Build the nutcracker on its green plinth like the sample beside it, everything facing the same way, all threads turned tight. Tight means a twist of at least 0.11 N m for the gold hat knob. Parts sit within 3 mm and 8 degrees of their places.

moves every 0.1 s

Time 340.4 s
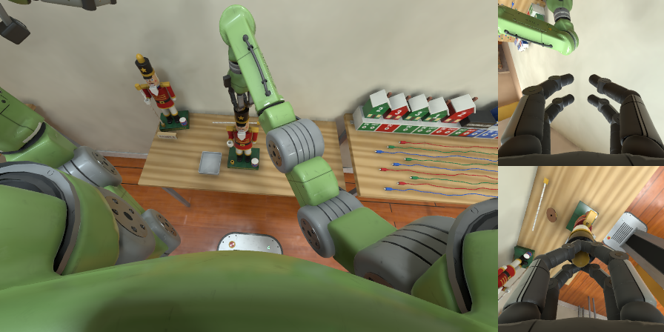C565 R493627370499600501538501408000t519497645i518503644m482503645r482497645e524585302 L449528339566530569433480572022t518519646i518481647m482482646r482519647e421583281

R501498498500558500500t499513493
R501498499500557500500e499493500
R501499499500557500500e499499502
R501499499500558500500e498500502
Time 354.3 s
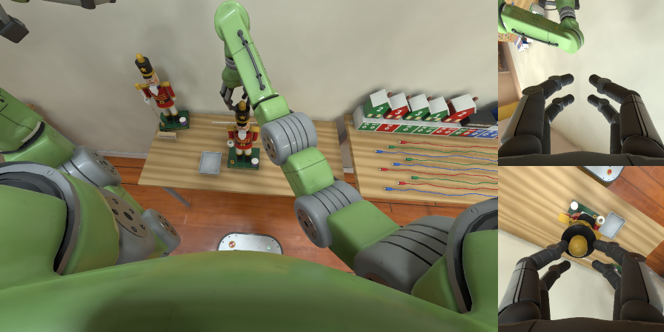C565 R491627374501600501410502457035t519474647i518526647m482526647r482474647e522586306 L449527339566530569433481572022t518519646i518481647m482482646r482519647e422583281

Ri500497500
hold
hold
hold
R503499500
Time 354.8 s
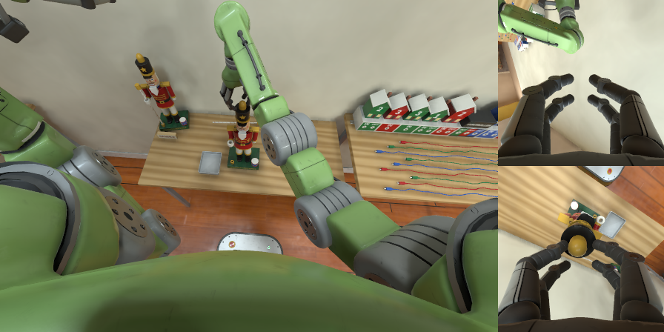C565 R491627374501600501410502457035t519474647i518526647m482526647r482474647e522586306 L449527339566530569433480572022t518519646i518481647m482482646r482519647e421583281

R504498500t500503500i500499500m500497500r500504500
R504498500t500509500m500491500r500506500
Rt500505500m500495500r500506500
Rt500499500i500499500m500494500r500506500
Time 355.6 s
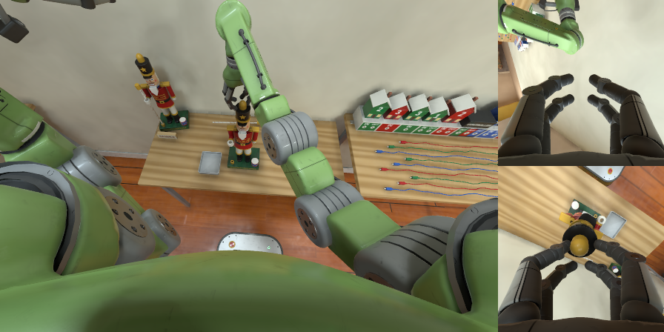C565 R492627375501600501409502458031t519480646i518528647m482512644r482488644e522586307 L449527339566530569433480572022t518519646i518481647m482482646r482519647e421583281

Rt500511497m500492497
hold
Rr500501500
hold
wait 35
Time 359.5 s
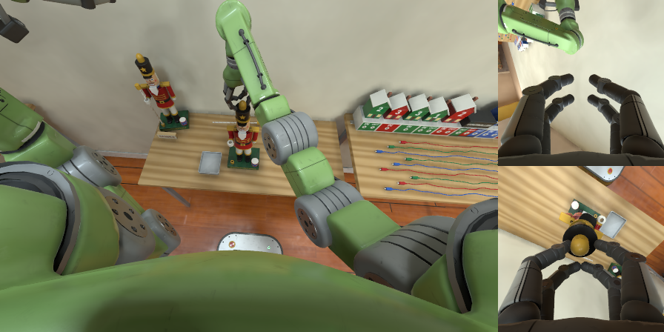C565 R492627375501600501409502458031t519481647i518528647m482507642r482492643e522586306 L449527339566530569433480572022t518519646i518481647m482482646r482519647e421583281

hold
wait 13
R503499499500513500500t500512495i500480494m500496498r500504498
R505499499500526500500t500518493i500472490m500489495r500512495
R507499499500533500500t500518492i500471489m500488494r500513494
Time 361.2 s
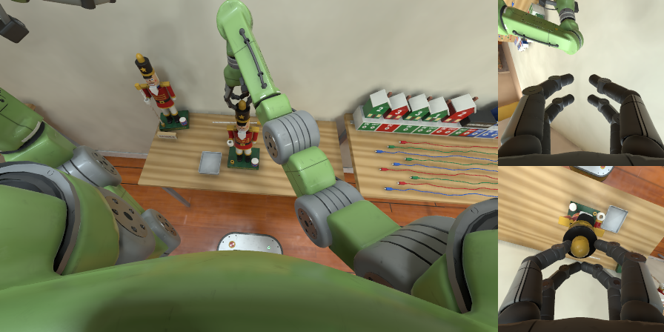C565 R493627375501600500402501480030t519482646i518528647m482505642r482494642e523584306 L449527339566530569433480572022t518519646i518481647m482482646r482519647e422583281

R507499499500533500500t500519492i500469488m500487494r500513494
R507499499500533500500
R507499498500533500500m500488494r500512494
R507499497500533500500t499504498i500484494m500492496r500509495
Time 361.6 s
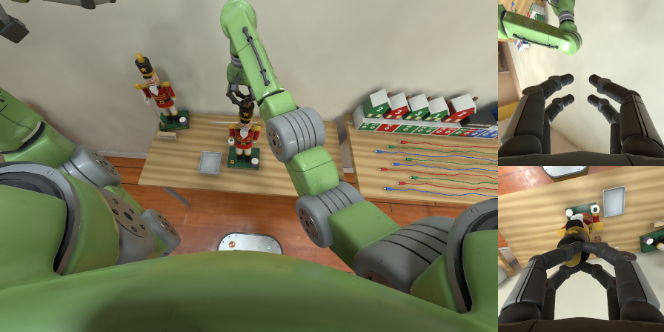C565 R495627375501600500404501528000t519497640i518508641m482505642r482494642e524581306 L449527339566530569433480572022t518519646i518481647m482482646r482519647e421583281

R506500496500533500500t499497503i500499501m500497499r500505499
R506500496500533500500t499496503i500501502m500498500r500503500e502498499
R506501495500533500500i500501502m500498501r500502501e502503499
R506501495500533500500t500496502i500502501m500500501r500499501e502504499
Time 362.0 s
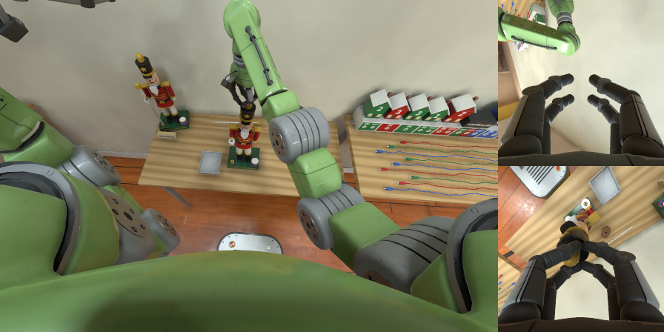C565 R497626374501600499428501569000t519494643i518510643m482508644r482495643e526580305 L449527339566530569433480572022t518519646i518481647m482482646r482519647e422582282

R506502495500533500500t500495503i500504502m500501501r500496502e502504499
R505502494500533500500t499495503i500505502m500502500r500494502e502503498
R505502493499533500500t499495502m500503500r500493502e502503497
R504502493500533500500i500504501m500503501r500492503e502503497
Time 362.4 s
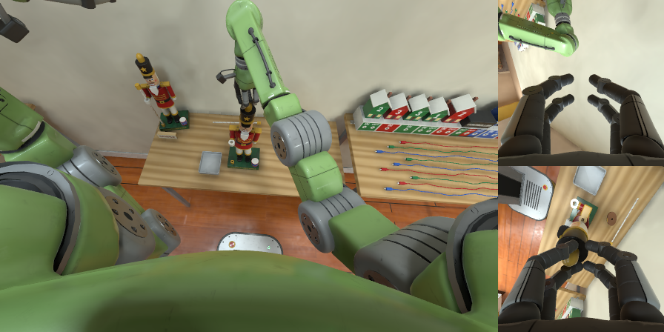C565 R498626372501600499468501595010t519488645i518514645m482511645r482496643e527580303 L449527339566530569433480572022t518519646i518481647m482482646r482519647e422582281

R504502493500533500500t499498501e502503497
R503502492500533500500t499499501i500503501m500502501r500491504e502504497
R503502492500533500500e501504497
R501501493500533500500t499499500e501505498
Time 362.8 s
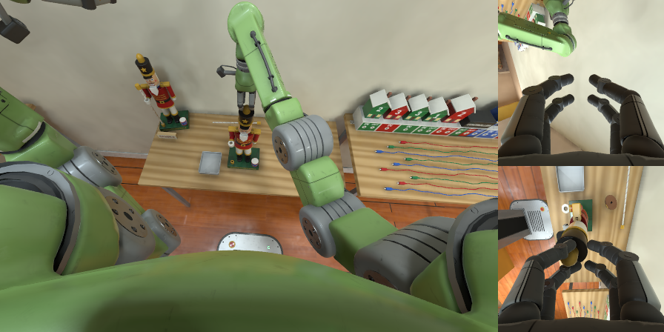C565 R498626370500600499515501599016t519485647i518517646m482513646r482493644e527582301 L449527339566530569433480572022t518519646i518481647m482482646r482519647e422583282

R500502493500533500500i500501500m500501500r500493502
R499502493500533500500e500501496
R498501493500531500500e500502497
R498501495500519500500t499502500i500498500m500498500r500496502
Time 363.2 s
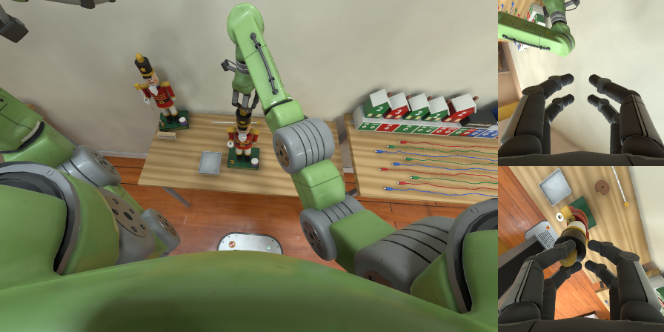C565 R498626368500600499557501582017t519485646i518518646m482514646r482494643e527582299 L449527339566530569434480572022t518519646i518481647m482482646r482519647e421582281

R498501496500507500500t499505499i500495498m500495498r500498501
Ri500494498m500494498r500498501
Rt500503499i500497499m500497499r500495502
Rt500501499i500501500m500499500r500493502
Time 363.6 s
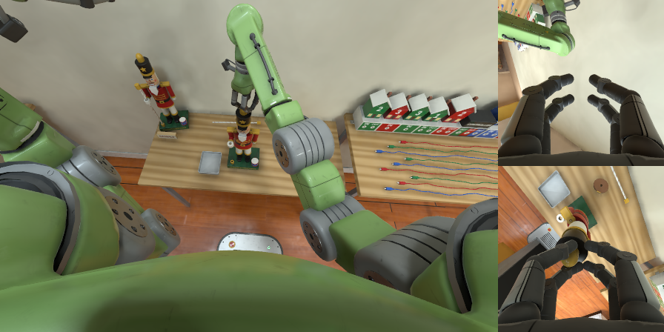C565 R498626368500600499559501581009t519488646i518513645m482510645r482496643e527582299 L449527339566530569433480572022t518519646i518481647m482482646r482519647e421582282

R500500498t499497500i500505501m500504501r500489503
Rt499490501i500510502m500512501r500482504
R500499498t499486501i500513502m500517501r500477504
Rt499487501m500514501r500477504
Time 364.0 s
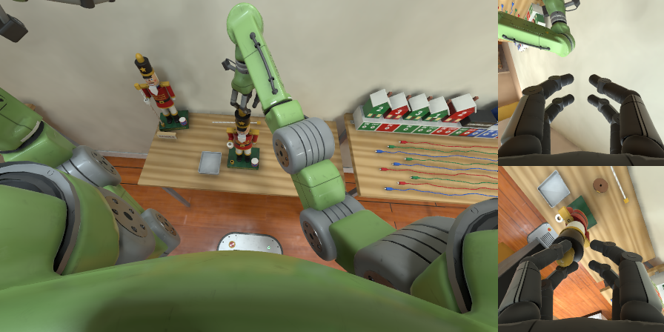C565 R498626368500600499559501580031t519476647i518524646m482523646r482485644e527581299 L449527339566530569433480572022t518519646i518481647m482482646r482519647e421582281

Rt499491500r500479502
R498500497t499494500i500503500r500481502
Rr500482502
Rr500483502
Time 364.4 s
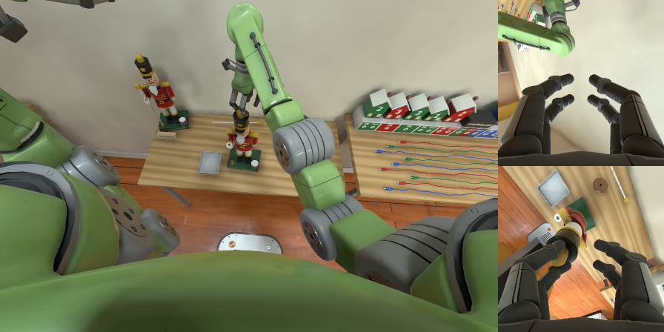C565 R498626368500600499559501581043t519469647i518528647m482528647r482474645e527581299 L449527339566530569433480572022t518519646i518481647m482482646r482519647e421582281

Ri500499500m500499500r500491502
Rt499505499i500493498m500493498r500504500
Rt499510498i500487497m500487497r500514498
Rt499514496i500483494m500483494r500519495
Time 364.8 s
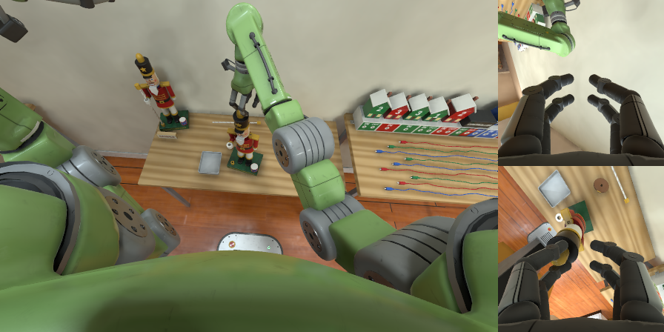C565 R497626368500600499559501581027t519476646i518519645m482519645r482479645e527581300 L449527339566530569433480572022t518519646i518481647m482482646r482519647e421582282

Rt499509498i500491498m500491498r500511498
Rt500499501i500504502m500504502r500498501
Rt500494502i500510503m500510503r500492502
R502499498500496501500i500509502m500509502r500492502
